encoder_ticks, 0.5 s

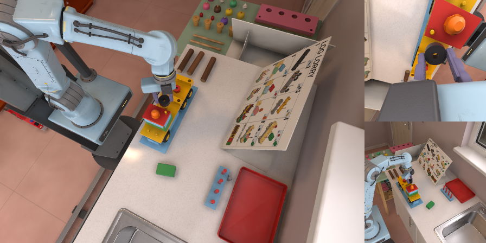R joints -1 15 24 103 -43 75 72, 495 116 175, 13 -21 -97, -85 -52 0, 38. Torso joints 484. Base. Camera 709 -151 769, -21 32 -92, 90 42 -6
2033,2214,2321,3218,1554,2904,2864,38,484,0,0,2048

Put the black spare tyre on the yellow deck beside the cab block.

2009,2242,2315,3294,1556,2807,2973,0,484,0,0,2048
